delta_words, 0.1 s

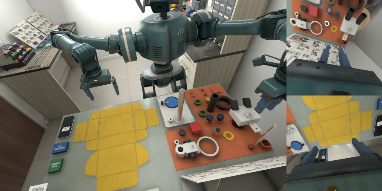R -239 421 424, 0 100 0, -99 0 -15, 110. L 345 398 269, 0 100 1, 97 0 23, 29. Base. Camera 667, -10 73 68, 99 14 0

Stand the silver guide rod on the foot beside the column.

R right 0 L right 39 down 23 near 22 ccw 8
